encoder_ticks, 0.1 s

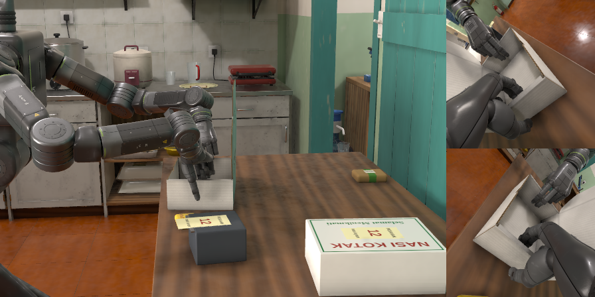R joints 50 45 -47 77 91 -68 -71, 533 -251 51, 19 0 -98, 13 99 2, 38, tips 15 20 125, 24 74 125, 7 73 125, -10 40 63, -22 39 58. L joints 59 8 -51 59 75 -71 -68, 559 -22 52, 18 -4 -98, 13 99 -2, 38, tips 15 -21 124, 24 -74 125, 6 -73 126, -10 -38 65, -21 -38 58. Torso joints 307. Base. Camera 505 -1779 543, 6 97 -24, 100 -7 -1
2618,2558,1515,2925,3085,1272,1240,38,15,20,125,24,74,125,7,73,125,-10,40,63,-22,39,58,2719,2142,1468,2720,2898,1239,1278,38,15,-21,124,24,-74,125,6,-73,126,-10,-38,65,-21,-38,58,307,0,0,2048

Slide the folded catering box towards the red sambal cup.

2618,2553,1510,2915,3083,1269,1238,38,15,20,125,24,73,125,6,73,125,-10,41,72,-21,39,59,2719,2139,1467,2709,2899,1238,1273,38,15,-21,124,24,-74,125,6,-73,126,-10,-40,72,-21,-38,58,306,0,0,2048
